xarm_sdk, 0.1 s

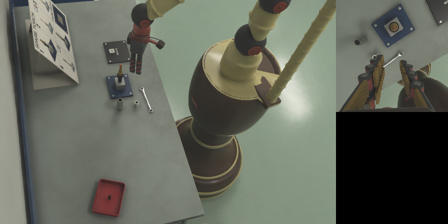R 465 -118 197, 0 0 -100, -65 -76 0, 30. Base. Camera 932 759 1432, -33 -43 -84, -90 42 14
arm.set_servo_cartesian([464.5, -117.5, 197.2, 179.8, 0.2, -40.2])
arm.set_gripper_position(196)
base.move(0.0, 0.0, 0.0)

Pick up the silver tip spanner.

arm.set_servo_cartesian([456.1, -107.7, 181.8, 180.1, 0.7, -13.2])
